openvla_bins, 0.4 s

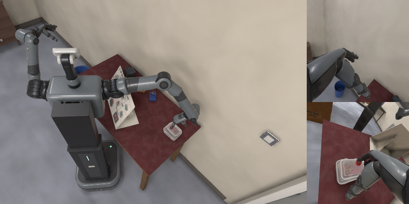R 188 183 1560, 5 56 83, -100 6 2, 69, tips 17 -13 122, 29 102 125, 6 44 75, -13 40 67. L -694 -485 1448, 65 13 75, 27 88 -39, 96, tips 17 13 122, 29 -106 123, 6 -107 125, -18 -107 121. Base. Camera 1476, 10 -57 -81

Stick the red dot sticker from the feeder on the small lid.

132 124 124 129 147 115 190 128 128 128 128 129 127 128 128 128 128 128 128 128 128 128 128 128 128 255 128 128 128 128 128 128 128 128 128 128 128 128 128 128 128
